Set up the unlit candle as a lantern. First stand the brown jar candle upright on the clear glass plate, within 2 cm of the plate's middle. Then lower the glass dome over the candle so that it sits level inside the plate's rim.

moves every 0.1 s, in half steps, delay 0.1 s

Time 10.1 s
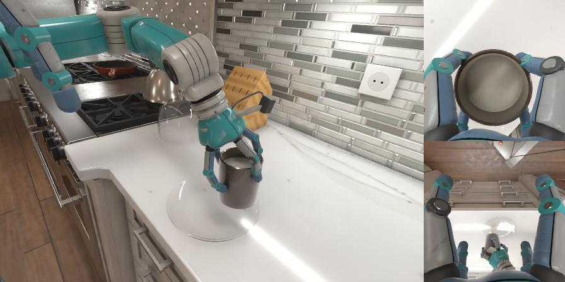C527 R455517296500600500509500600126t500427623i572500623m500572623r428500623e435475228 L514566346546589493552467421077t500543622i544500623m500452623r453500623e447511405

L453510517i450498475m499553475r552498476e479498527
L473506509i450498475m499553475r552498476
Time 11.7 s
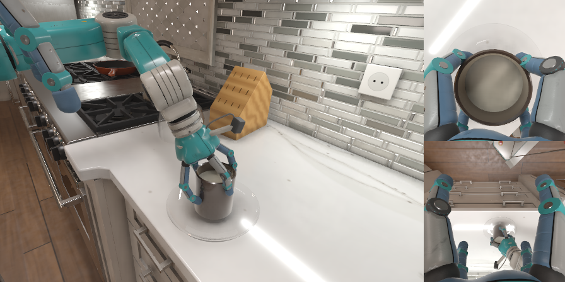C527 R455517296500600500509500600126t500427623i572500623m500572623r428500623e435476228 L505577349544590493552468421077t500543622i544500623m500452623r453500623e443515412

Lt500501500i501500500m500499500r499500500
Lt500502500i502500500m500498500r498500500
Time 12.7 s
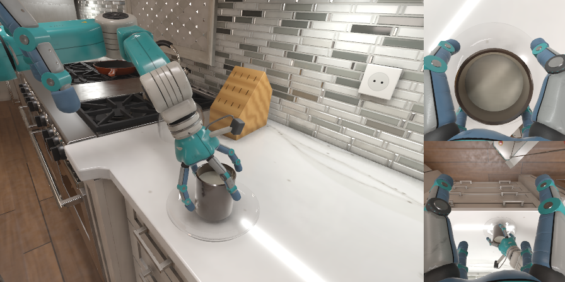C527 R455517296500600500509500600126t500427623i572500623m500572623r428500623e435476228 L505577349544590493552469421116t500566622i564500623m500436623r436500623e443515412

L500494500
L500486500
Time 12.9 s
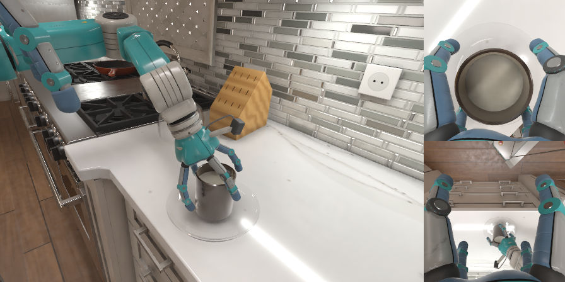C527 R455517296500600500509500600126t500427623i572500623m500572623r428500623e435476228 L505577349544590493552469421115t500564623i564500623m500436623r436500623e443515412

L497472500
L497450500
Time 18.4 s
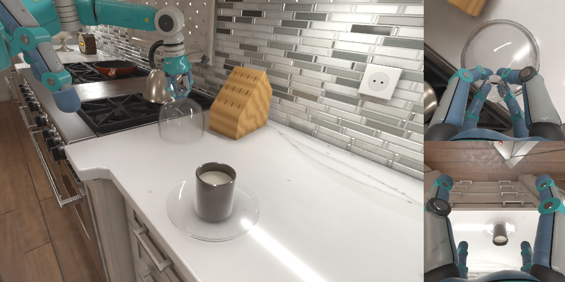C527 R455516296500600500509500600126t500427623i572500623m500572623r428500623e435476228 L477559440513599511561500421012t500514622i512500621m500488621r486500622e398503436

L497492500t500497499i494500497m500506497r507500497
L498484499i495500497m500505497r506500497
L498472496
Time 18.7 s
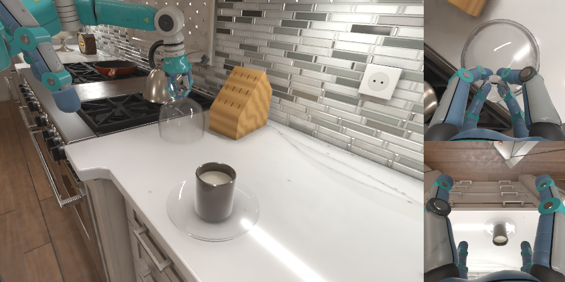C527 R455516296500600500509500600126t500427623i572500623m500572623r428500623e435476228 L477559440513599511562500421012t500514622i512500621m500488621r486500622e398503436

L504456483499500502500t500497499
L507442465498500503500t500497498i494500497m500507496r508500496
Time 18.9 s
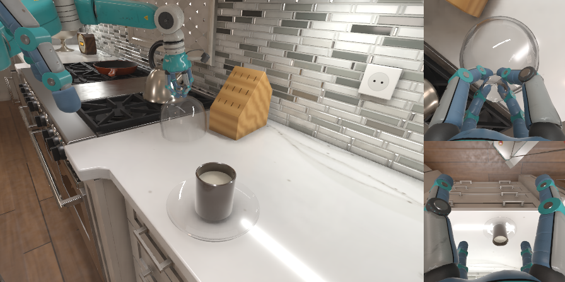C527 R455517296500600500509500600126t500427623i572500623m500572623r428500623e435476228 L477557440513599510561500421012t500514622i511500621m500488621r486500622e398503436

L515446440498500503500t500496498i493500497m500509496r509500496e529490490
L521458422499500504500t500495497i492500496m500509495r510500495e540490486
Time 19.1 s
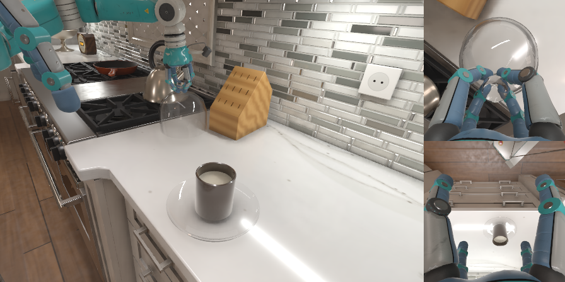C527 R455516296500600500509500600126t500427623i572500623m500572623r428500623e435476228 L478551436512599510561500421012t500514622i512500621m500488621r486500622e400502435

L524464412499500504500
L523466411499500504500t500495498
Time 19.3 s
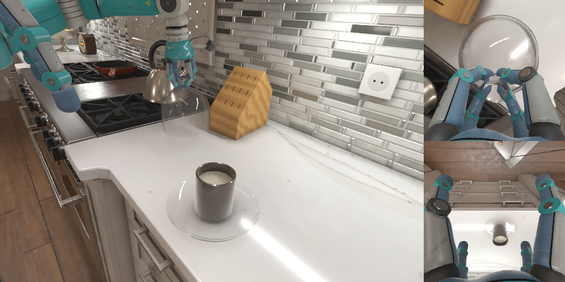C527 R455516296500600500509500600126t500427623i572500623m500572623r428500623e435476228 L481547428511599509561501421011t500513622i511500621m500489621r486500622e404501434

L523466411499500504500m500509495
L523464413498500503500
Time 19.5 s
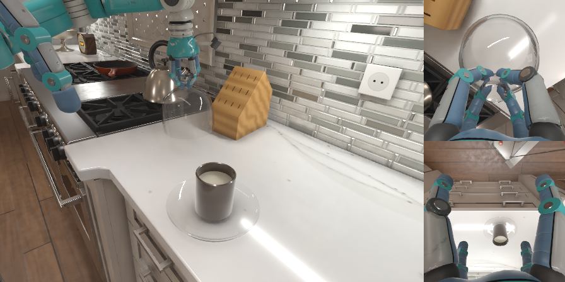C527 R455517296500600500509500600126t500427623i572500623m500572623r428500623e435476228 L484544419509599509561502421011t500513621i511500621m500489621r487500622e410501432

L524466412496500505500t500496498
L523466411m499509495
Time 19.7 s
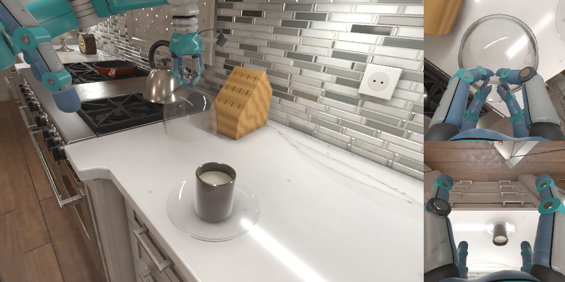C527 R455517296500600500509500600126t500427623i572500623m500572623r428500623e435476228 L486541409507599508561502421011t500513622i511500621m500489621r487500622e416500429

L523468411499500504500e558486456
L523468411499500504500e556484452
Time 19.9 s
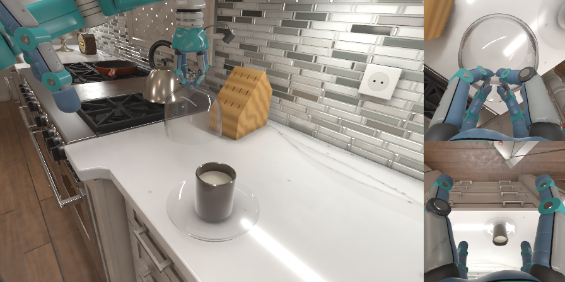C527 R455517296500600500509500600126t500427623i572500623m500572623r428500623e435476228 L489538400506600507561502421011t500513622i511500621m500489621r487500622e422499425

L523470411499500504500e557486448
L523472411499500504500e554488446
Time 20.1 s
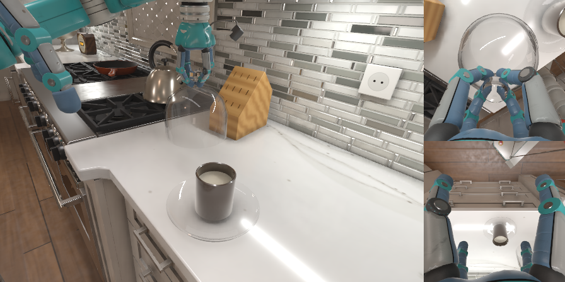C527 R455517296500600500509500600126t500427623i572500623m500572623r428500623e435476228 L492535390504600507561503421011t500513622i511500621m500489621r487500622e429498420

L523476411498500503500e552488441
L524478409498500503500m499510494
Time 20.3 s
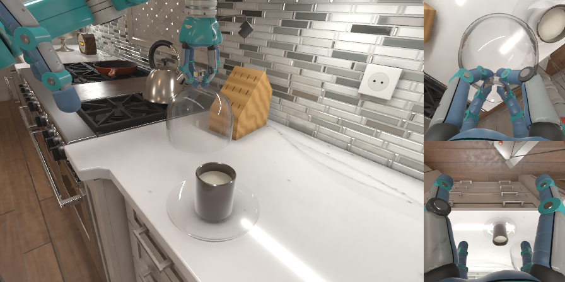C527 R455516296500600500509500600126t500427623i572500623m500572623r428500623e435476228 L495533381502600506561504421011t500513621i511500621m500489621r487500622e435496414

L524484409499500504500
L523490411499500504500
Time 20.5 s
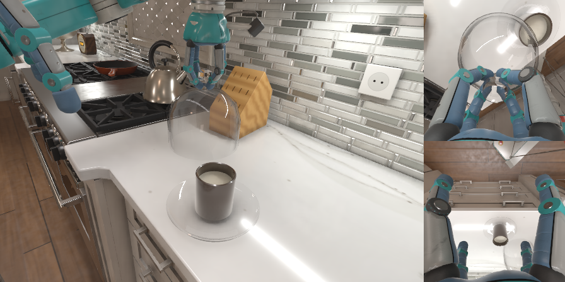C527 R455517296500600500509500600126t500427623i572500623m500572623r428500623e435476228 L498531371500600505561504421011t500513621i511500621m500489621r487500622e440495407

L520496417498500503500
L516498428498500503500
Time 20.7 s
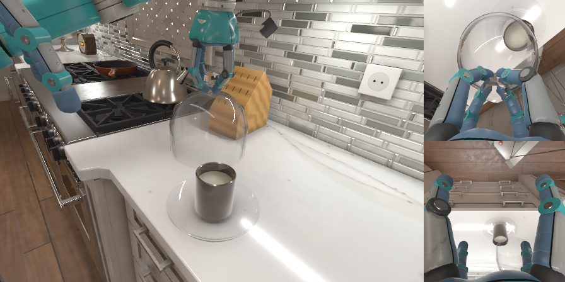C527 R455517296500600500509500600126t500427623i572500623m500572623r428500623e435476228 L501531361498600505561505421011t500513621i510500621m500489621r487500622e446495400

L511498450
L507496469m499510495
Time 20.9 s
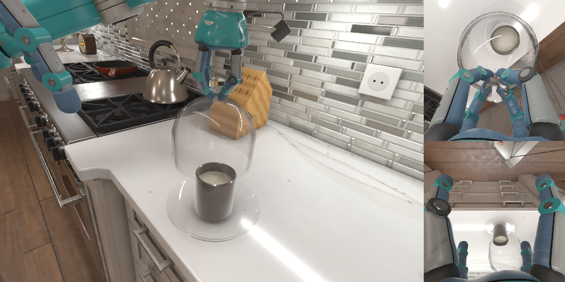C527 R456517296500600500509500600126t500427623i572500623m500572623r428500623e435476228 L503531353497600504561505421011t500513621i510500621m500489621r487500622e449495393

L500496487m499510494
Lm499510494
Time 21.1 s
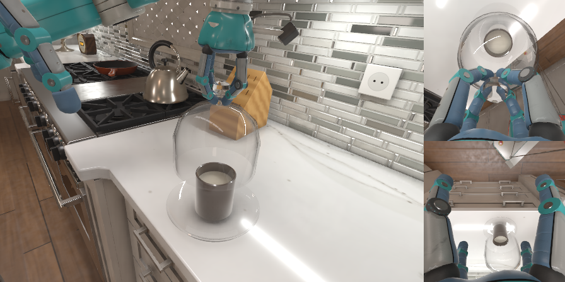C527 R456517296500600500509500600126t500427623i572500623m500572623r428500623e435476228 L505531350497600504561505421011t500513621i510500621m500489621r487500622e451495390

L497494500m499510494
Lm499510495
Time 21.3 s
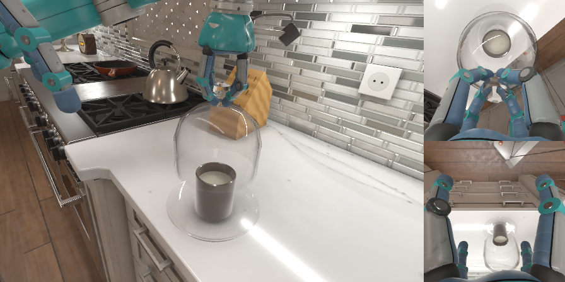C527 R455517296500600500509500600126t500427623i572500623m500572623r428500623e435476228 L505532349497600504561505421010t500513621i510500621m500489621r487500622e451495390

L497496500m498510495
L497502500i494501497m498510494r510501495
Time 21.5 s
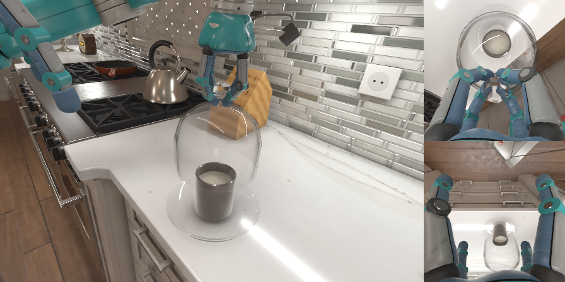C527 R455517296500600500509500600126t500427623i572500623m500572623r428500623e435476228 L505531349497600504561505421010t500513621i510500621m500489621r487500622e451495389

L497514500498500499500i494501497m498510494r510501495
L499532502498500496500i494501497m498510494r510501495
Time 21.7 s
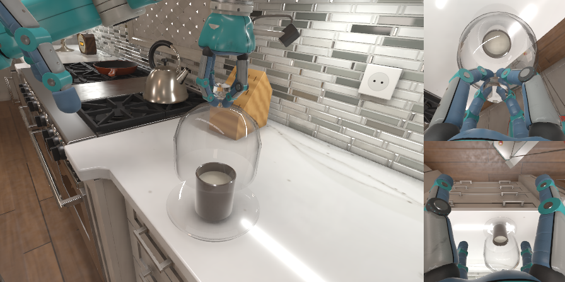C527 R455517296500600500509500600126t500427623i572500623m500572623r428500623e435476228 L505532349497600504561505421010t500513621i510500621m500489621r487500622e451496390

L498550503498500493500i494501497m498510494r510501495
L498564503498500493500i494501497m498510494r510501495
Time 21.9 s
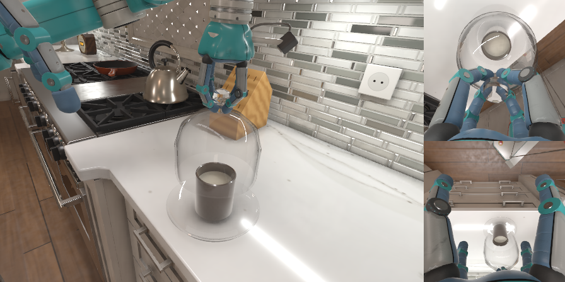C527 R455517296500600500509500600126t500427623i572500623m500572623r428500623e435476228 L505536349498600504561504421010t500513621i510500621m500489621r487500622e451497391

L498568503499500494500i494501497m498510494r510501495
L497562500500500497500i494501497m498510494r510501495
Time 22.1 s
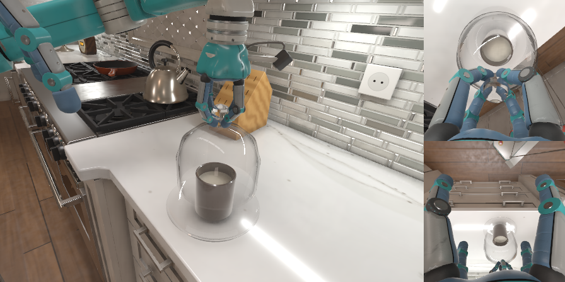C527 R455517296500600500509500600126t500427623i572500623m500572623r428500623e435476228 L505543350501600503561502421010t500513621i510500621m500489621r487500622e450501395

L497548500i494501497m498510494r510501495
L497532500i494501497m498510494r510501495
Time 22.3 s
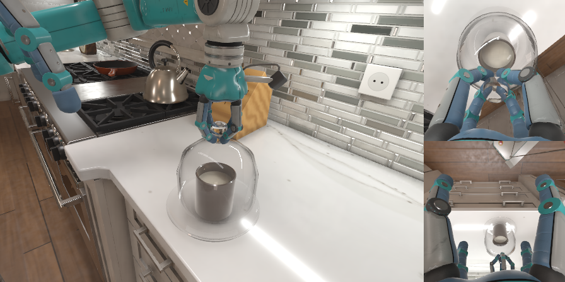C527 R455517296500600500509500600126t500427623i572500623m500572623r428500623e435476228 L505551350502600503561501421010t500513621i510500621m500489621r487500622e451504396

L497518500i494501497m498510494r510501495
L497512500i494501497m498510494r510501495
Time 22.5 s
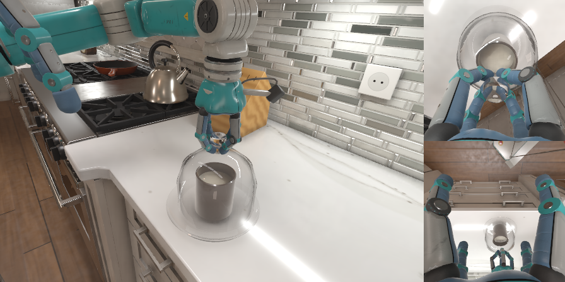C527 R456517296500600500509500600126t500427623i572500623m500572623r428500623e435476228 L505555350502600503561501421010t500513621i510500621m500489621r487500622e451506397

L498512499t500497499i496501498m498507496r507501497
Lt500499500i498500499m499503499r503500499
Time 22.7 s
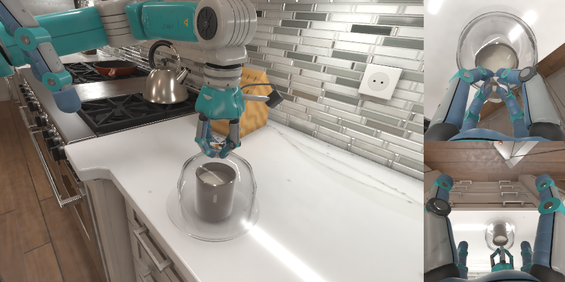C527 R455517296500600500509500600126t500427623i572500623m500572623r428500623e435476228 L505557350502600503561501421010t500513621i510500621m500489621r487500622e451507397

Lt500501500i501500500m500499500r499500500
L497494500t500502500i502500500m500498500r498500500
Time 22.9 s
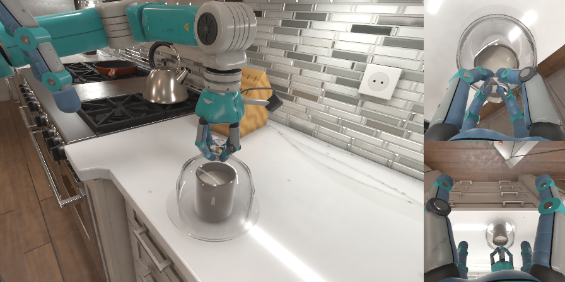C527 R455517296500600500509500600126t500427623i572500623m500572623r428500623e435476228 L505558350502600503561501421011t500514622i511500621m500489621r487500622e451507397

Lt500503500i503500500m500497500r497500500
Lt500504500i504500500m500496500r496500500
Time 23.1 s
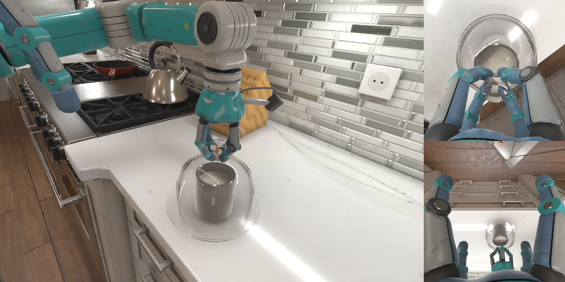C527 R455517296500600500509500600126t500427623i572500623m500572623r428500623e435476228 L505558350502600503561501421014t500515622i512500621m500488621r485500622e451507397

Lt500513500i515500501m500485501r487500500
Lt500516501i519500502m500481502r483500501
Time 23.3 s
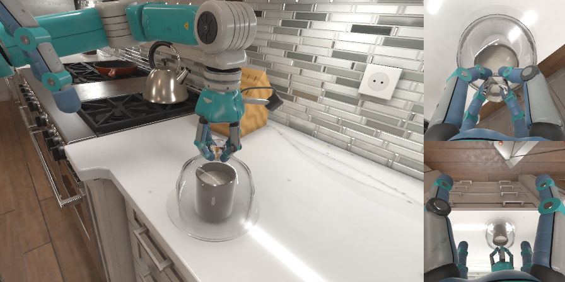C527 R455517296500600500509500600126t500427623i572500623m500572623r428500623e435476228 L505558350502600503561501421018t500517622i514500621m500486621r484500622e451507397

hold
Li510500501m500490501
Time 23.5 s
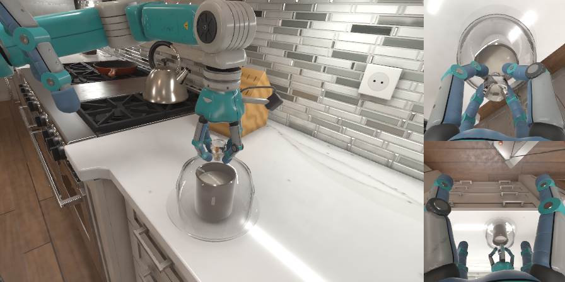C527 R455517296500600500509500600126t500427623i572500623m500572623r428500623e435476228 L505558350502600503561501421036t500526623i523500622m500477622r476500622e451507397

Lt500503500
Li503500500r498500500
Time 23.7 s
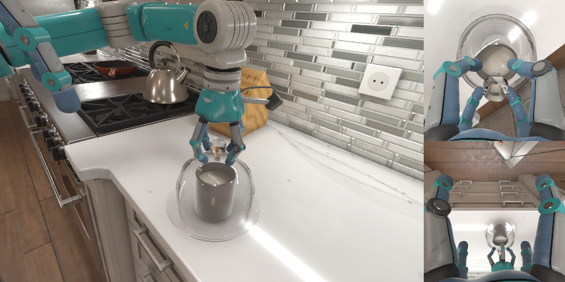C527 R455517296500600500509500600126t500427623i572500623m500572623r428500623e435476228 L505558350502600503561501421050t500532623i531500623m500469623r468500623e451507397

hold
L497498500m500499500
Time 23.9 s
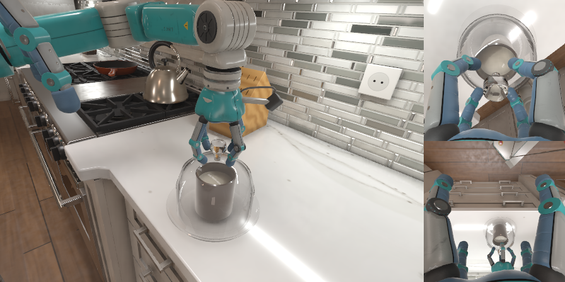C527 R455517296500600500509500600126t500427623i572500623m500572623r428500623e435476228 L505558350502600503561501421053t500533623i533500623m500467623r467500623e451507397

L497500500
hold
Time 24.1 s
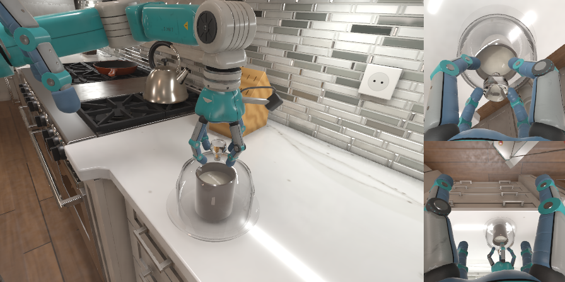C527 R455517296500600500509500600126t500427623i572500623m500572623r428500623e435476228 L505558350502600503561501421053t500534623i534500623m500467623r467500623e451507397

hold
hold
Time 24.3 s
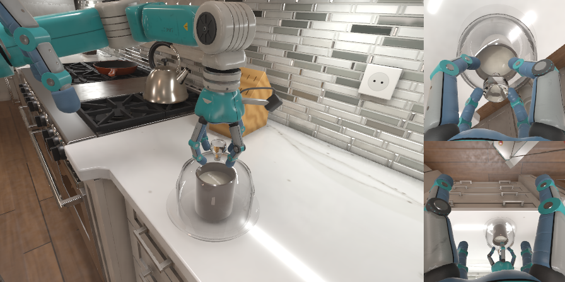C527 R455517296500600500509500600126t500427623i572500623m500572623r428500623e435476228 L505558350502600503561501421054t500534623i534500623m500467623r467500623e451507397

L497486500t500501500i501500500m500499500r499500500
L497470500t500504500i504500500m500496500r496500500
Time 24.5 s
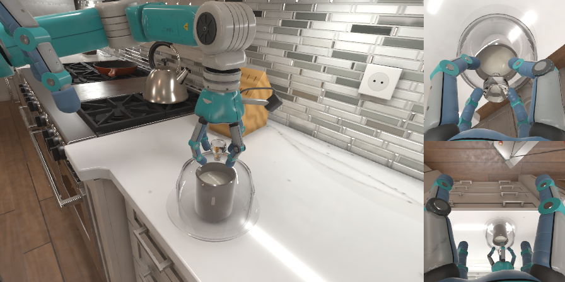C527 R455517296500600500509500600126t500427623i572500623m500572623r428500623e435476228 L505559350502600503561501421054t500534623i534500623m500466623r467500623e451507397

L497444500
L490424500t500504500i504500500m500496500r496500500e491462495
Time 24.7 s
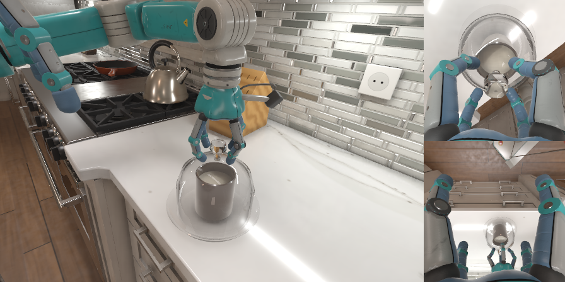C527 R455517296500600500509500600126t500427623i572500623m500572623r428500623e435476228 L505556350502600503561501421056t500535623i535500623m500466623r466500623e451506397

L468414502t500511500i511500500m500489500r489500500e481454508
L445416508t500504500i504500500m500496500r496500500
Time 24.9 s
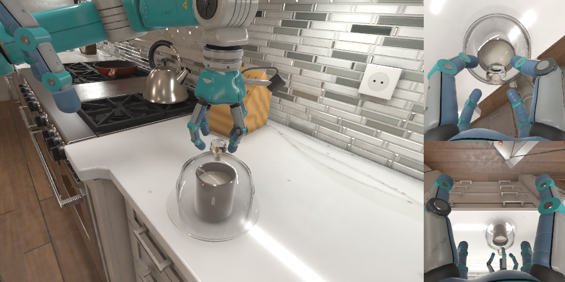C527 R455517296500600500509500600126t500427623i572500623m500572623r428500623e435476228 L504548350502600503561501421061t500537623i537500623m500463623r463500623e450502396

L433428510t500510500i510500500m500489500r489500500
L431446509t500503500i504500500m500496500r496500500
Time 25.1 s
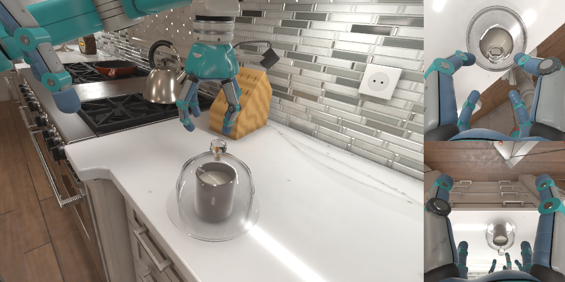C527 R455516295500600500509500600126t500427623i572500623m500572623r428500623e435476228 L499539350502600503561501421072t500543623i543500623m500458623r458500623e447498399

L447464506t500511500i511500500m500488500r488500500
L469478503t500516500i517500500m500483500r483500500
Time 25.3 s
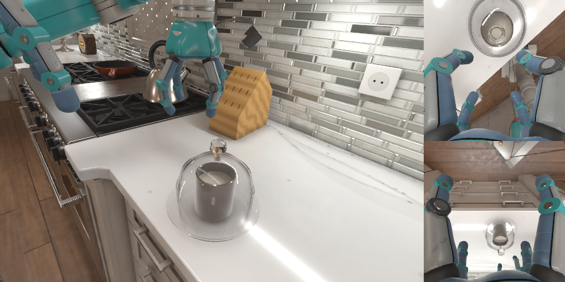C527 R455516296500600500509500600126t500427623i572500623m500572623r428500623e435476228 L492534351502600503561501421080t500547623i546500623m500454623r454500623e444495402

L486488502t500524500i524500500m500476500r476500500
Lt500516501i520500500m500481500r480500500
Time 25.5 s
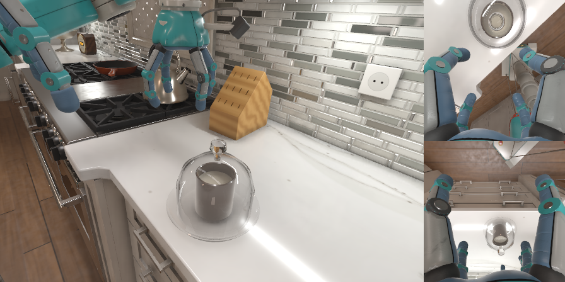C527 R455516296500600500509500600126t500427623i572500623m500572623r428500623e435476228 L488531352502600503561501421094t500554623i553500624m500447624r447500624e442494404

Lt500508500i512500499
Lt500504499
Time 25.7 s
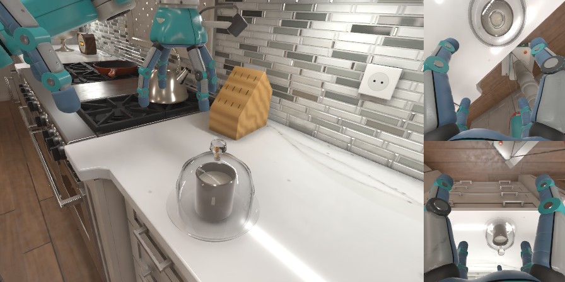C527 R455517296500600500509500600126t500427623i572500623m500572623r428500623e435476228 L487531352502600503561501421125t500569624i569500624m500431624r431500624e442494404

Lm500499500
hold
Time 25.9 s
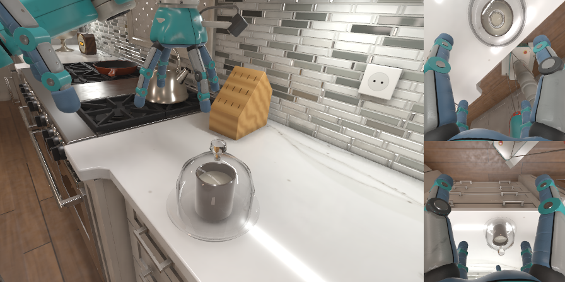C527 R455517296500600500509500600126t500427623i572500623m500572623r428500623e435476228 L488531352502600503561501421126t500570624i572500623m500428623r427500623e442494404

hold
hold
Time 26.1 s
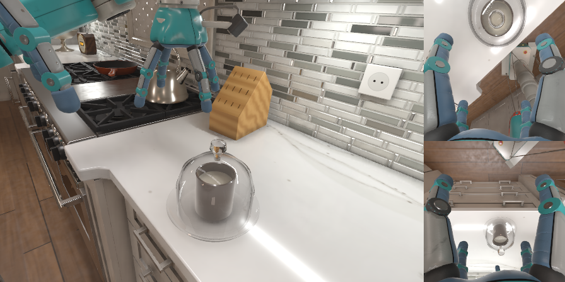C527 R455517296500600500509500600126t500427623i572500623m500572623r428500623e435476228 L488531352502600503561501421126t500573623i573500623m500427623r427500623e442494404

hold
hold
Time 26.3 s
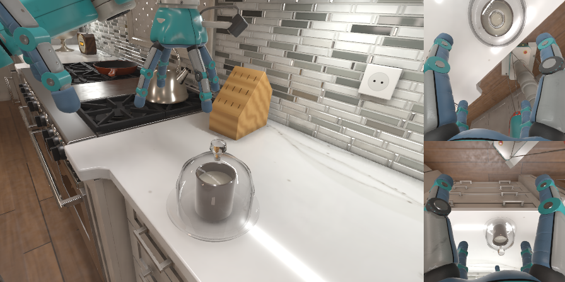C527 R455516296500600500509500600126t500427623i572500623m500572623r428500623e435476228 L488531352502600503561501421126t500573623i573500623m500427623r427500624e442494404

hold
hold
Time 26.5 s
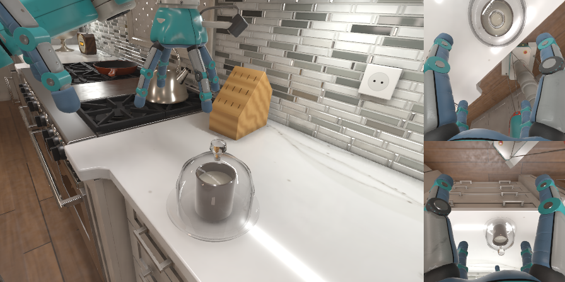C527 R455516296500600500509500600126t500427623i572500623m500572623r428500623e435476228 L488531352502600503561501421126t500573623i573500623m500427623r427500624e442494404

hold
hold
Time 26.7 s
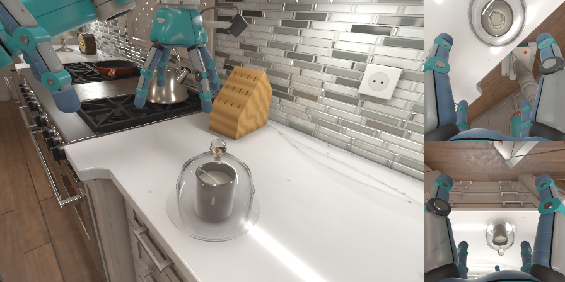C527 R455516296500600500509500600126t500427623i572500623m500572623r428500623e435476228 L488531352502600503561501421126t500573623i573500623m500427623r427500624e442494404

hold
hold
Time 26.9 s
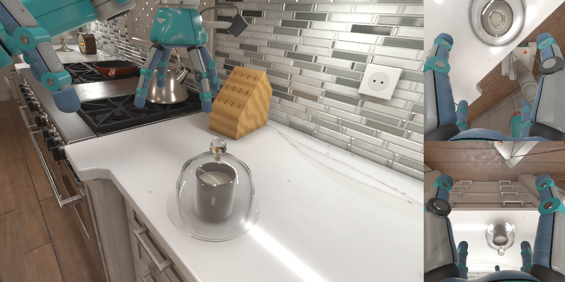C527 R455516296500600500509500600126t500427623i572500623m500572623r428500623e435476228 L488531352502600503561501421126t500573623i573500623m500427623r427500624e442494404

hold
hold
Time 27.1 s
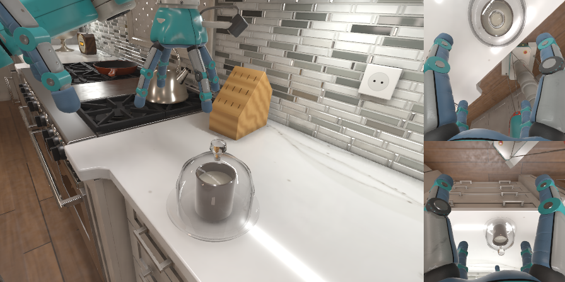C527 R455516296500600500509500600126t500427623i572500623m500572623r428500623e435476228 L488531352502600503561501421126t500573623i573500623m500427623r427500624e442494404

hold
